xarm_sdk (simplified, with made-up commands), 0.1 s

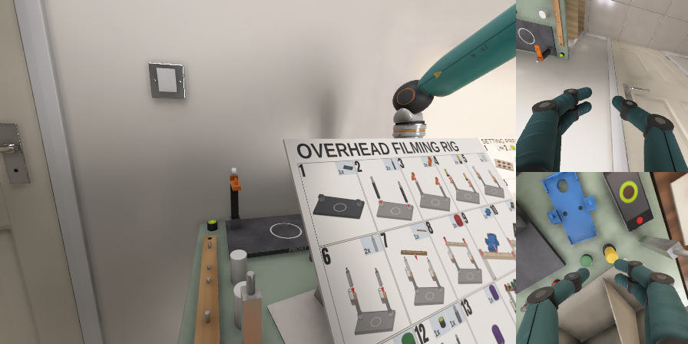R 227 -626 119, -2 -1 -100, -87 -49 2, 35, tips 0 -26 145, 12 25 147, -12 26 147. L 576 -2 532, 38 -18 -91, 42 91 0, 28, tips 0 23 145, 12 -22 147, -12 -22 147. Base. Head -46 11. Camera 170 -67 268, 69 -70 -18, -72 -70 0
right.set_servo_cartesian([227.4, -626.5, 119.0, 178.6, 0.0, -60.5])
right.set_gripper_position(234)
right.move_thumb(0.0, -26.5, 145.3)
right.move_index(11.5, 25.0, 146.8)
right.move_middle(-11.5, 25.6, 146.9)
left.set_servo_cartesian([575.8, -2.4, 532.3, -179.8, 25.0, 155.1])
left.set_gripper_position(190)
left.move_thumb(0.0, 23.1, 145.4)
left.move_index(11.5, -22.2, 146.7)
left.move_middle(-11.5, -22.2, 146.7)
base.move(0.0, 0.0, 0.0)
head.move(-45.8, 10.5)

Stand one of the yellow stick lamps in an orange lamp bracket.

right.set_servo_cartesian([215.8, -639.0, 99.0, 178.0, 0.3, -62.5])
right.set_gripper_position(235)
right.move_thumb(0.0, -26.9, 145.0)
right.move_index(11.5, 24.5, 146.2)
right.move_middle(-11.5, 25.5, 146.9)
left.set_servo_cartesian([575.9, -2.3, 532.4, -179.9, 25.0, 155.1])
left.set_gripper_position(188)
left.move_thumb(0.0, 22.7, 145.4)
left.move_index(11.5, -22.3, 146.6)
left.move_middle(-11.5, -22.1, 146.6)
base.move(0.1, 0.0, 0.0)
head.move(-45.7, 10.6)
